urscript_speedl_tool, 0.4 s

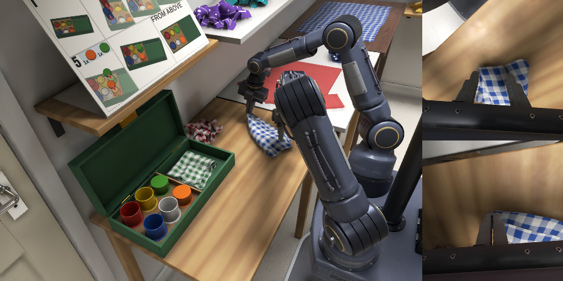R 100 755 1098, -15 98 8, 82 17 -55, 2. L 217 726 881, 1 100 5, -96 3 -28, 44. Base. Camera 802, -5 64 77, 100 8 0

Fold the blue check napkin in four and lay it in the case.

speedl(in_tool([0.001, 0.000, 0.000, 0.00, 0.00, 0.00]), a=5) # right
rq_move(246) # right
speedl(in_tool([-0.033, -0.045, 0.024, -0.06, 0.12, -0.33]), a=5) # left
rq_move(153) # left
set_base([0.000, 0.000, 0.000])
